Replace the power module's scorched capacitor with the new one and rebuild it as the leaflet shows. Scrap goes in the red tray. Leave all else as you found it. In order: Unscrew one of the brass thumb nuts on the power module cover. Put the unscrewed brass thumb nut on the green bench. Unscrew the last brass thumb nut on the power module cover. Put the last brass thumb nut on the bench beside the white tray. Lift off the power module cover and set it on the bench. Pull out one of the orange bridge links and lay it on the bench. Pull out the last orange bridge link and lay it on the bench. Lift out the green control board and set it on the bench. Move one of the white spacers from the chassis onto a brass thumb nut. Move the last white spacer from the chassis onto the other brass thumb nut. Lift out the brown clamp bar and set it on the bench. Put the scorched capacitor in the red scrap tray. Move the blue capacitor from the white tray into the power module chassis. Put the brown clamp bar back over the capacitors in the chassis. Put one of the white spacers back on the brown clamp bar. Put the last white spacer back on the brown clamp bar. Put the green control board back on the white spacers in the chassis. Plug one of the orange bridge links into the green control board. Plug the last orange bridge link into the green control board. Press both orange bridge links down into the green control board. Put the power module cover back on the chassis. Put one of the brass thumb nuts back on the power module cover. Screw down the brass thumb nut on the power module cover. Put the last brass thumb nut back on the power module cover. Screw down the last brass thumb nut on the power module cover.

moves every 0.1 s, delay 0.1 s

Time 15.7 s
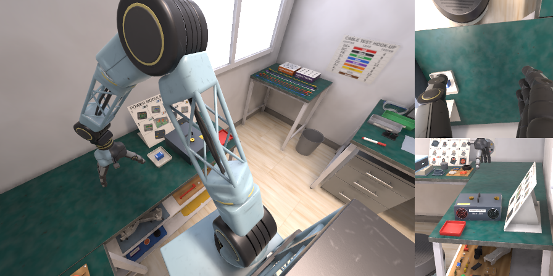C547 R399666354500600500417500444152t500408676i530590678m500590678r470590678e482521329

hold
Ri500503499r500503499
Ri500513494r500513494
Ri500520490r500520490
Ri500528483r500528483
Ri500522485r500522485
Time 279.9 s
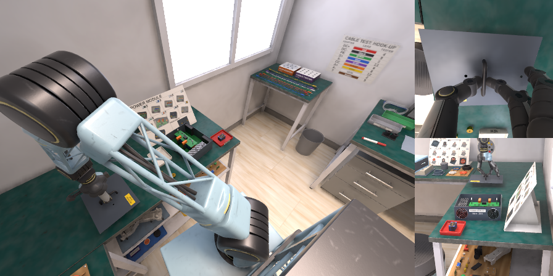C547 R374696335496600503427495568003t500486675i530594676m500513677r470595676e444537303

hold
hold
hold
hold
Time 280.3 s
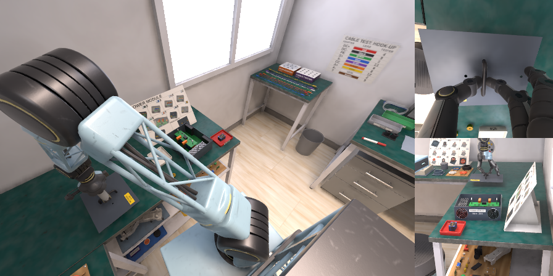C547 R374694335496600503427495568003t500486675i530594676m500513677r470595676e445536303

hold
hold
R500499500
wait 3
R508495508
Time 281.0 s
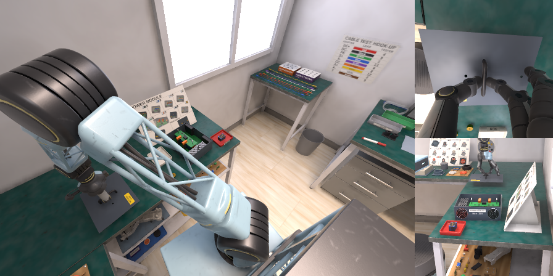C547 R374695335496600503427495568003t500486675i530594676m500513677r470595676e445536303

R516491517
R525486527
R531484532
R535483536
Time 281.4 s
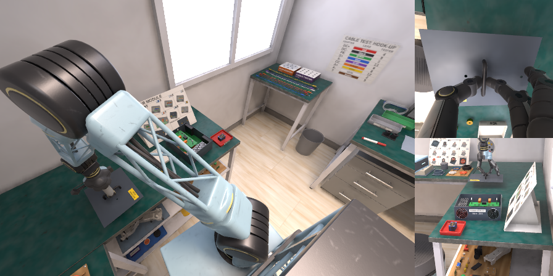C547 R382691343496600503427495568003t500486675i530594676m500513677r470595676e452531308

R537484538500500500500
R538486539
R539489539501500500500
R539490539
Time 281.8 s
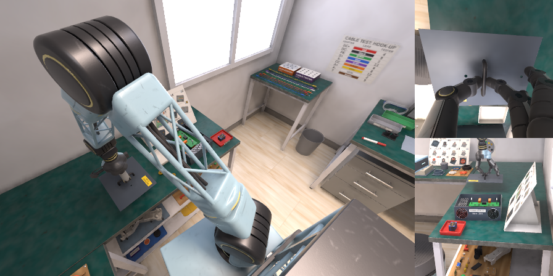C547 R397685360495600503427494568003t500486675i530594676m500513677r470595676e463526316

R539489539500501500500
R538490539
R538492539e519496515
R538493540e518497515
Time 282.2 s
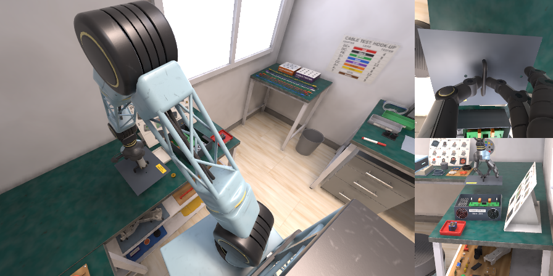C547 R414681376494600503428494569003t500486675i530594676m500513677r470595676e472523323

R539493541501500500500e519498517
R540494542e519499519
R539496541e518501520
R538497540e517503520
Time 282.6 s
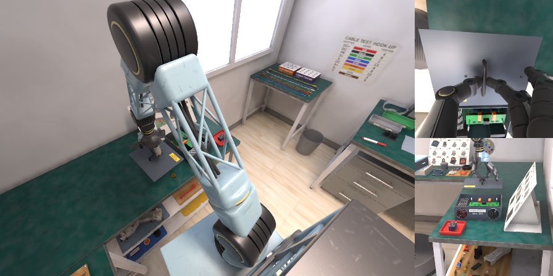C547 R430679394494600504427493568003t500486675i530594676m500513677r470595676e480523332

R539498540e517503519
R540496541e518504520
R540496541e518504520
R539497541501500501500e517506521
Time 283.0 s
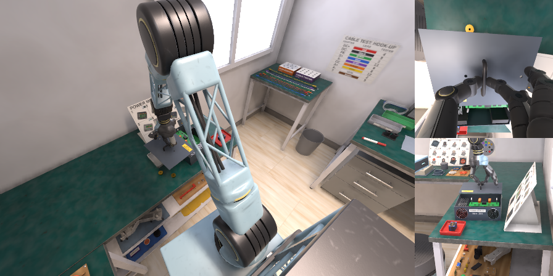C547 R447679412494600504427493568003t500486675i530594676m500513677r470595676e488525341

R537500540
R533501536
R529502531
R522502523
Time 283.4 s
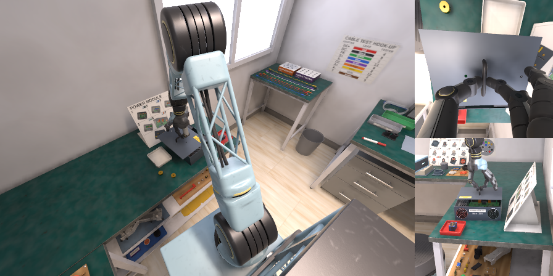C547 R461679428493600504427492568003t500486675i530594676m500513677r470595676e494528350

R515504515
R507507506
R502510500
R500511498
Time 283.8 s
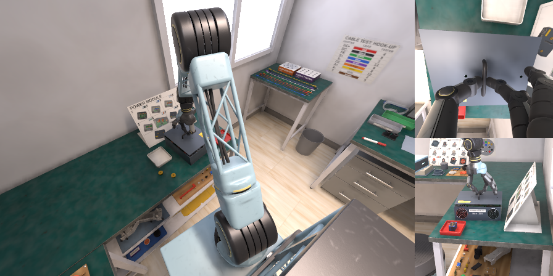C547 R467682434493600505427492568003t500487675i530594676m500513677r470595676e496530353

R500514499
R500511499t500524488m500461477
hold
Rm500467480
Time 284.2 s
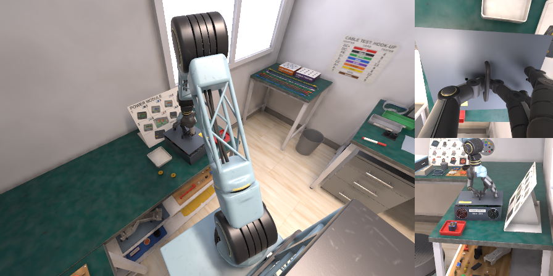C547 R467686434494600504427492568000t500495671i530594676m500507675r470595676e495532355

Rt500493504i500530481m500501501r500529481
R500499500t500503499i500526485m500485493r500524485
R501498499t500512494i500513493m500473484r500513493
R501497499t500517490i500493505m500467478r500493505
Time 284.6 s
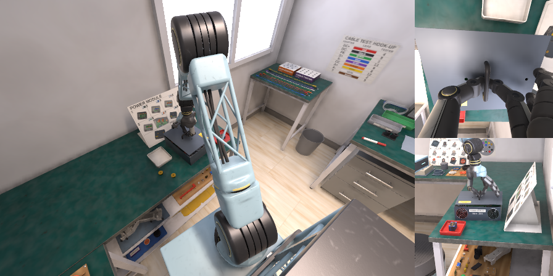C547 R467686434494600505427492568000t500495672i530618663m500505675r470617663e495532355

R502496498500501500500t500518490i500492506m500467479r500492506
R502497498i500492505r500492505
R503498498i500492505m500466478r500492505
R502498498i500492505m500464476r500492505
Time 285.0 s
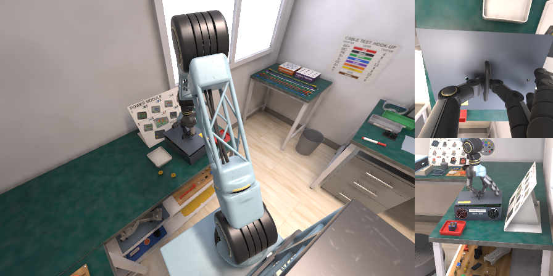C547 R468685433494600504428492569000t500495672i530608669m500506677r470608669e495531354

Rt500519490i500492505r500492505
Ri500493503r500494503
Ri500496502
Ri500497501
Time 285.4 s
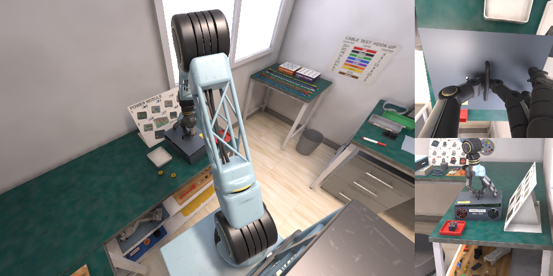C547 R468685432494600504428492569000t500495672i530600674m500506677r470600674e495531354

Ri500497501r500497501
R501499499m500463475
R501499498500500499500r500497501
R501499498
